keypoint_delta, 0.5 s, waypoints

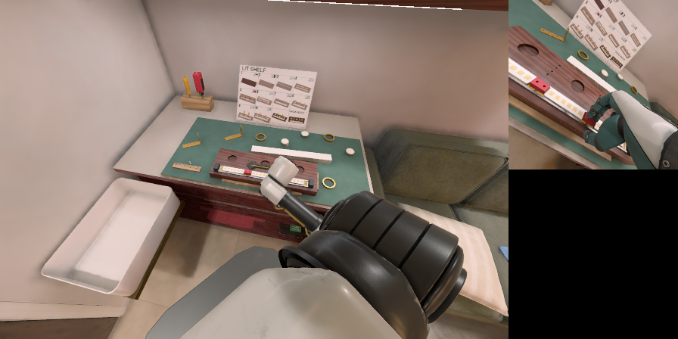R 97 629 444, 0 100 1, 21 -1 98, 23, tips 15 27 124, 23 66 125, 6 65 125, -10 41 66, -21 40 59. Base. Head -38 52. Camera 712, 0 79 61, 100 0 0

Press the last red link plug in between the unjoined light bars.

R507478513492500466506502529t500486500i500518502m500520501r500500499l500500500 B500500500 E500500
